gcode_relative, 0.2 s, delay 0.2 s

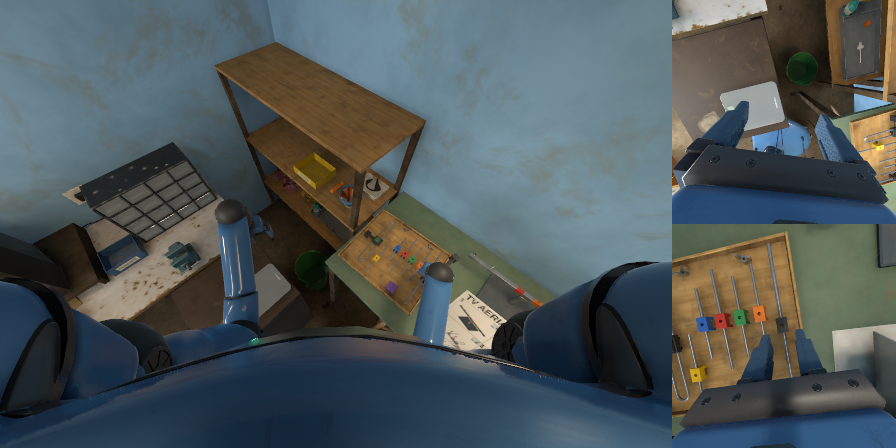R 368 -380 109, 28 -27 -92, -69 -72 0, 33. L 477 273 258, 17 2 -98, 32 -95 3, 94. Base. Camera 98 -2 975, 51 -1 -86, -3 -100 0

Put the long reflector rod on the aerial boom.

T1 G91 G1 X-0.2 Y-1.1 Z-10.7
